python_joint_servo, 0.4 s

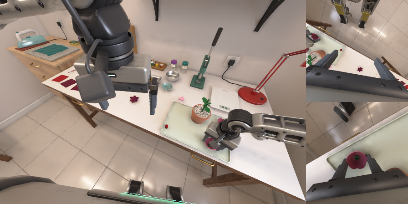R joints 71 63 -106 121 -116 68 -82, 322 -248 808, 0 0 -100, 56 83 0, 56. L joints 109 34 -78 130 -63 97 -81, 265 89 1111, 0 0 -100, 0 100 0, 110. Torso joints 436. Base. Camera 117 9 1307, 65 8 -75, 12 -99 0
right.servo_j([1.236, 1.094, -1.843, 2.110, -2.021, 1.178, -1.423])
right.gripper.move(0.056)
left.servo_j([1.901, 0.597, -1.361, 2.269, -1.104, 1.685, -1.412])
left.gripper.move(0.110)
torso.move(0.436)
base.move(0.000, 0.000, 0.000)

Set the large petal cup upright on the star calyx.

right.servo_j([1.344, 1.140, -1.765, 2.191, -1.887, 1.306, -1.448])
right.gripper.move(0.054)
